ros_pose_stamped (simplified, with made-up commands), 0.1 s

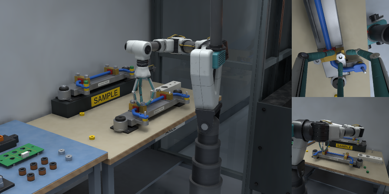R 391 -101 936, 0 0 -100, -62 79 0, 38, tips 0 -25 199, 22 13 199, -22 13 199. Base. Camera -466 1726 1648, 40 -86 -32, -91 -42 0
pose: {position: {x: 0.3906, y: -0.1007, z: 0.9364}, orientation: {x: 0.327, y: -0.945, z: 0.000, w: 0.002}}
gripper: {position: 0.0375}
thumb: {thumb_x: 0.0000, thumb_y: -0.0250, thumb_z: 0.1992}
index: {index_x: 0.0220, index_y: 0.0125, index_z: 0.1991}
middle: {middle_x: -0.0217, middle_y: 0.0127, middle_z: 0.1991}
base: {forward: 0.0000, left: 0.0000, turn_left: 0.000}

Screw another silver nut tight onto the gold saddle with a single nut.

pose: {position: {x: 0.3907, y: -0.1012, z: 0.9363}, orientation: {x: 0.600, y: -0.800, z: 0.000, w: 0.002}}
gripper: {position: 0.0373}
thumb: {thumb_x: 0.0000, thumb_y: -0.0247, thumb_z: 0.1991}
index: {index_x: 0.0222, index_y: 0.0126, index_z: 0.1991}
middle: {middle_x: -0.0215, middle_y: 0.0125, middle_z: 0.1990}
base: {forward: 0.0001, left: 0.0000, turn_left: 0.000}
